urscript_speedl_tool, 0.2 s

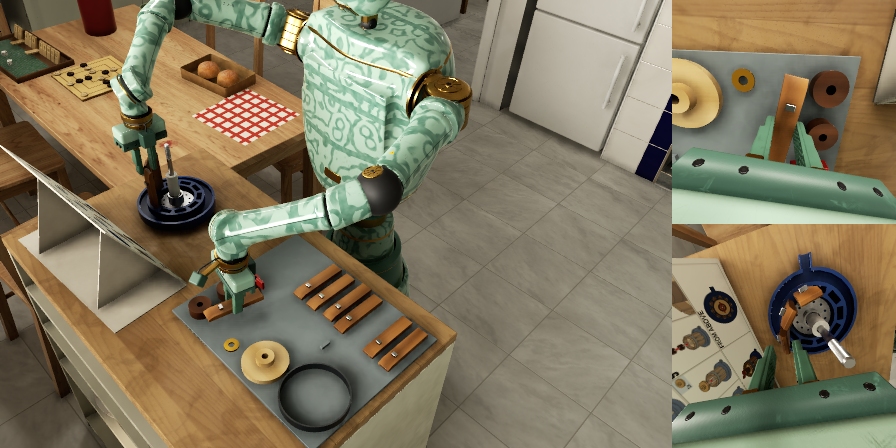R -428 867 1168, -2 100 -3, 74 3 68, 24. L -183 977 840, -5 100 1, -55 -4 84, 27. Base. Camera 1033, 2 66 75, 100 -4 0

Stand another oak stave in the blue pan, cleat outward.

speedl(in_tool([-0.023, 0.009, -0.060, 0.23, -0.20, -0.46]), a=5) # right
rq_move(200) # right
speedl(in_tool([-0.015, 0.068, -0.047, -0.25, 0.22, 0.60]), a=5) # left
rq_move(215) # left
set_base([0.000, 0.000, 0.00])
